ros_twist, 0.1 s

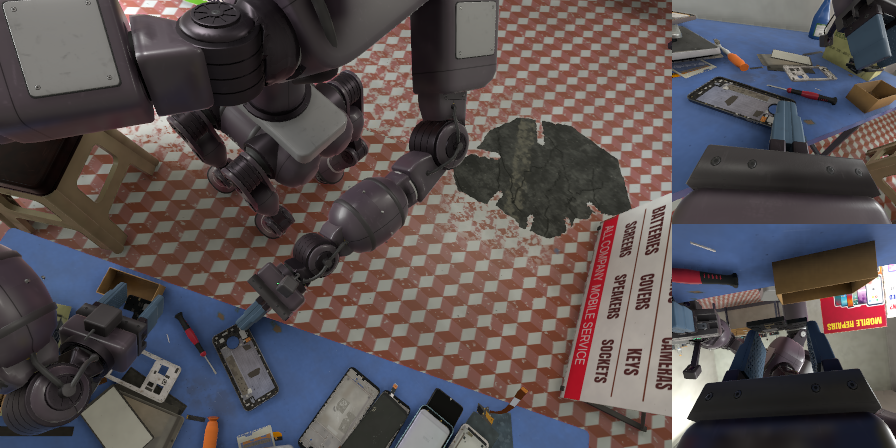R 309 -562 85, -32 72 -62, -91 -42 -1, 52. L 447 -469 25, -4 -100 -8, -100 4 0, 0. Camera 540 -448 726, -14 31 -94, 73 68 11

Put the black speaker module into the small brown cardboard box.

right_twist: {linear: {x: -0.050, y: -0.010, z: -0.007}, angular: {x: 0.00, y: 0.00, z: 0.00}}
right_gripper: {position: 0.050}
left_twist: {linear: {x: -0.001, y: 0.000, z: 0.000}, angular: {x: 0.00, y: 0.00, z: 0.00}}
left_gripper: {position: 0.000}
